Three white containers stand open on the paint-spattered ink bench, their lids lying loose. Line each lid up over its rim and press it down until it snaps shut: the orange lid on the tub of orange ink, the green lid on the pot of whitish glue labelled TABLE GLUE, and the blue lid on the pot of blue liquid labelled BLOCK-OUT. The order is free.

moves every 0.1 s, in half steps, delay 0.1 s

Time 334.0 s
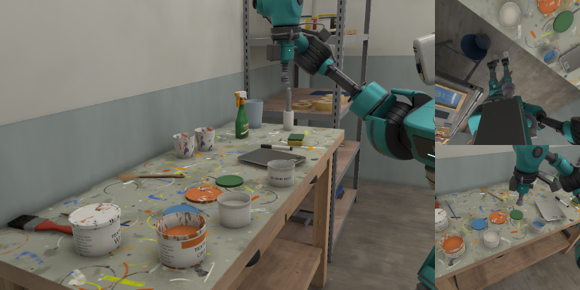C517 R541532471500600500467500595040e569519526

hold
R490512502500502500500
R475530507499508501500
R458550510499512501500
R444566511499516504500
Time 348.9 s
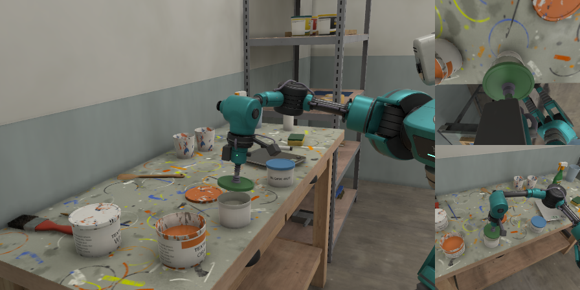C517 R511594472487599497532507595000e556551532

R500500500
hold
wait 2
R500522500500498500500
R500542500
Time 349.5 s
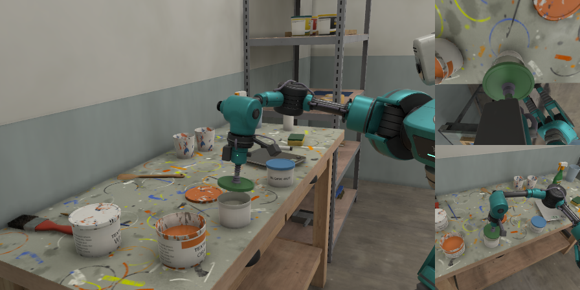C517 R511594472486599497532507595000e556551532

R499540501
R497526500
R494512497
R491504498500500497500
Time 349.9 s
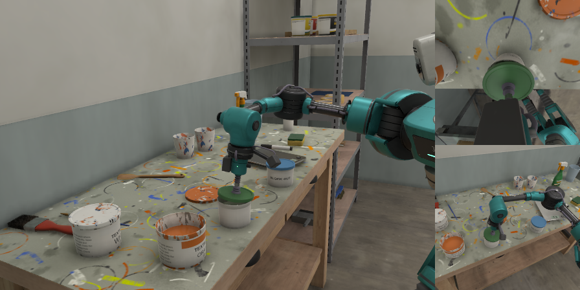C517 R511601472486599497531507595000e555554532

R491504498502500491500
R494506497504500487500
R496508499504500484500
R499510501505500483500
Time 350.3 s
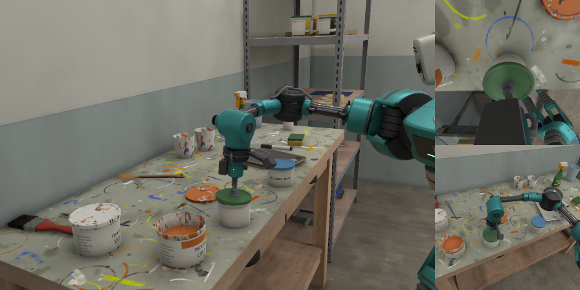C517 R509603472492600498531504595000e554555529

R500514500
R500518500500500497500
R500528500
R500538500
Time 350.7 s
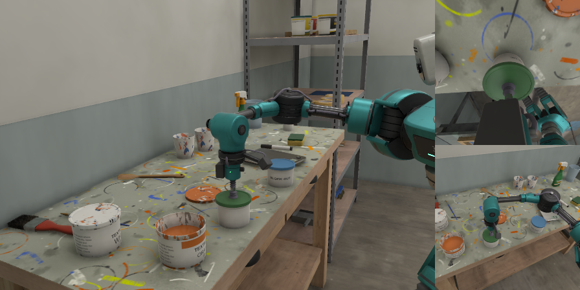C517 R509604472500600500531500595000e552556526

R500540500
R500536500
R500536500
R500534500
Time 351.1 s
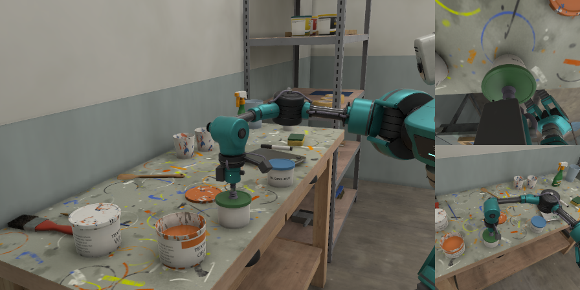C517 R509606471500600499532501595000e552557526

R500520500
R500508500
R500496500
R500488500
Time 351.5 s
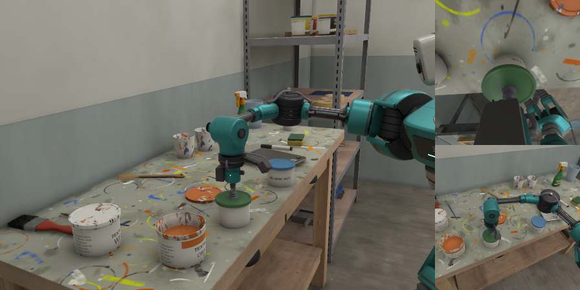C517 R509606472500600500531500595000e552557526

R500488500
hold
R500496500
hold
hold
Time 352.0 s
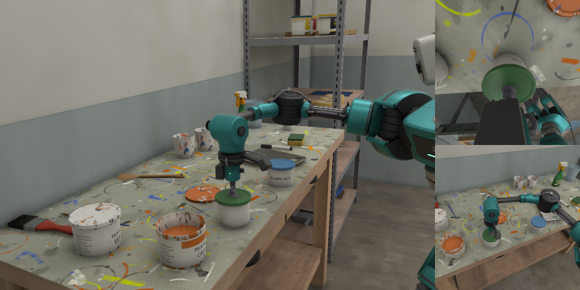C517 R509605472500600500531500595000e552557526

R500504500
R500510500501500499530
R500508500
hold
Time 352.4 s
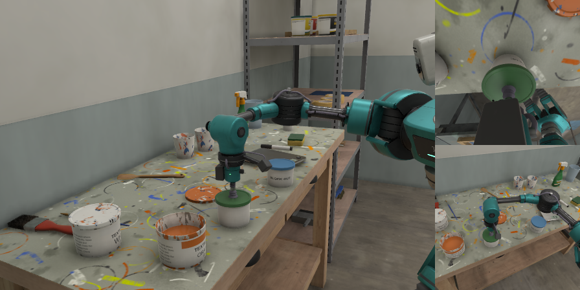C517 R509606472501600500531500595000e552557526

hold
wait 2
R500504500
R500494500
R500484503500500500500
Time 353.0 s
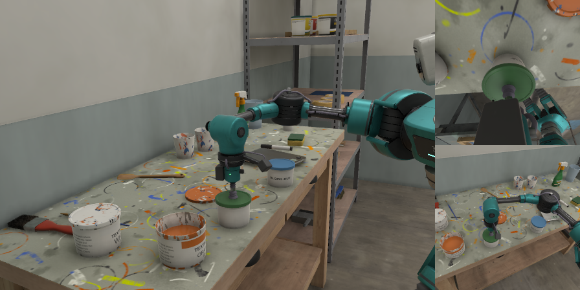C517 R509605472501600500531500595040e552557526

R496474516499500501500
R490468534499500504500e511480521
R480472560499502504500
R473482583497500506500
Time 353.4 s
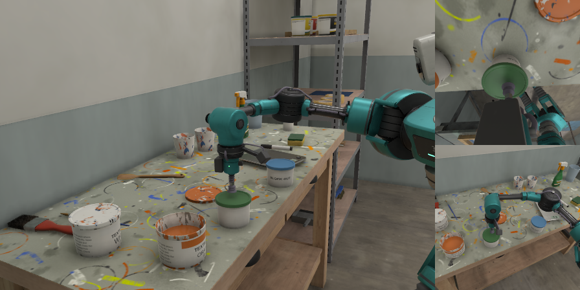C517 R508600475499600500531501595040e554554529

R469496596497500506500
R469504599497500506500
R469516596497500506500
R469528593497500506500
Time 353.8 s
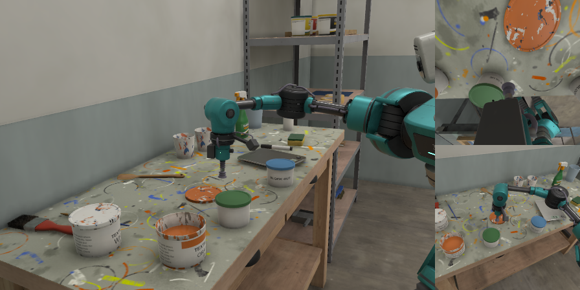C517 R501598495495600497532504595040e559555539

R474540585499500507500
R478546572499500507500
R484542550499500504500
R490534529
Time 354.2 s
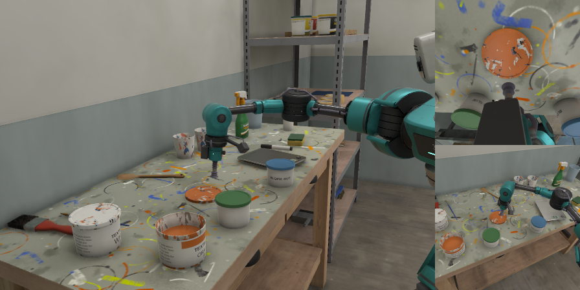C517 R495606514490599496531507595040e563560546

R495520514
R497510506
R500504500499500501500
hold
